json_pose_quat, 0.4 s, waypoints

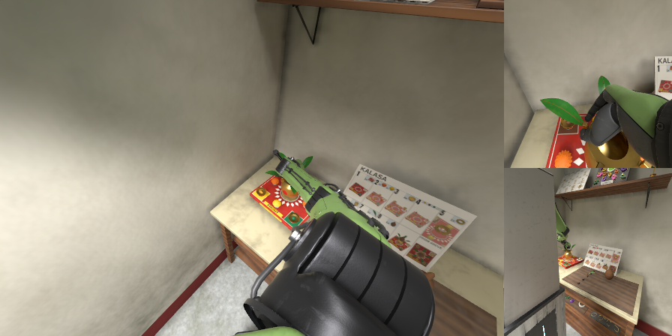R 411 -717 944, 47 -23 -85, -43 -90 1, 8, tips 15 31 124, 15 64 126, 6 44 72, -10 41 66. Base. Head -50 45. Camera 102 -63 1650, 46 -54 -71, -77 -64 0
{"arm": {"position": [0.411, -0.717, 0.944], "rotation": [0.064, 0.939, -0.211, 0.264], "gripper": 0.008, "thumb": [0.015, 0.031, 0.124], "index": [0.015, 0.064, 0.126], "middle": [0.006, 0.044, 0.072], "ring": [-0.010, 0.041, 0.066]}, "base": [0.000, 0.000, 0.000], "head": [-0.872, 0.784]}

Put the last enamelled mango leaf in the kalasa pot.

{"arm": {"position": [0.408, -0.717, 0.963], "rotation": [0.081, 0.938, -0.213, 0.260], "gripper": 0.014, "thumb": [0.015, 0.026, 0.125], "index": [0.015, 0.068, 0.126], "middle": [0.006, 0.044, 0.074], "ring": [-0.010, 0.041, 0.065]}}
